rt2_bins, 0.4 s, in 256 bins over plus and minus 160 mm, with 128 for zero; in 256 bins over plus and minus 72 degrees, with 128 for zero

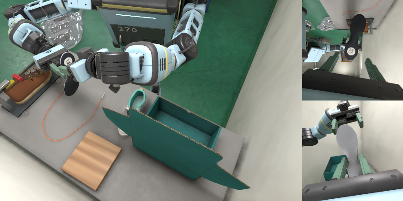R 478 -191 1185, 57 82 1, 81 -56 17, 34. L 505 -133 1274, -41 -76 -51, 81 -56 17, 76. Base. Camera 878 130 1747, -50 -3 -87, -11 99 3

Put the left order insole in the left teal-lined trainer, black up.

0 128 128 128 128 128 128 182 108 99 110 124 125 128 80 128 128 128
